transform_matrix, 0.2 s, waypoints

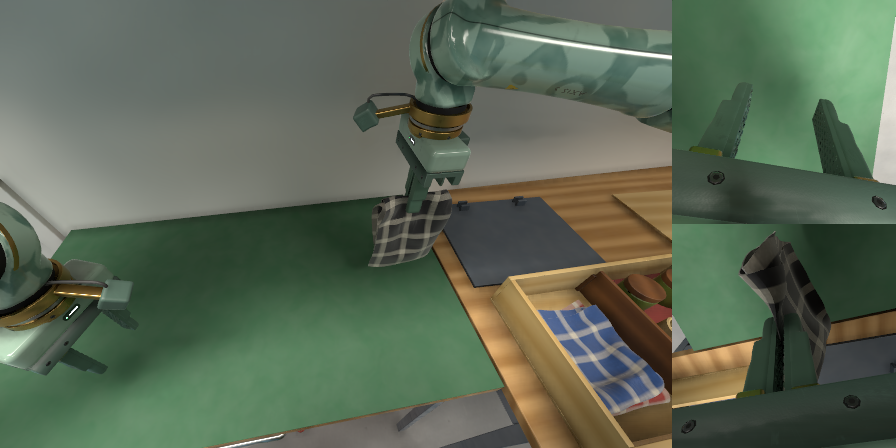R 465 -185 219, 0 1 -100, 100 -3 0, 3. L 369 269 112, 0 1 -100, -93 37 0, 49. Base. Head -10 46. Camera 180 -14 492, 68 -12 -72, -17 -98 0
right matrix: 0.028 1.000 -0.002 0.465 1.000 -0.028 0.011 -0.185 0.011 -0.002 -1.000 0.219; gripper: 0.003
left matrix: -0.369 -0.929 0.005 0.369 -0.929 0.369 0.007 0.269 -0.008 -0.002 -1.000 0.112; gripper: 0.049
base: 0.000 0.000 0.000
head: -0.176 0.802

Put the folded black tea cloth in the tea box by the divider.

right matrix: 0.029 1.000 -0.007 0.455 1.000 -0.029 0.008 -0.216 0.008 -0.007 -1.000 0.222; gripper: 0.000
left matrix: -0.369 -0.929 0.005 0.369 -0.929 0.369 0.008 0.269 -0.009 -0.002 -1.000 0.112
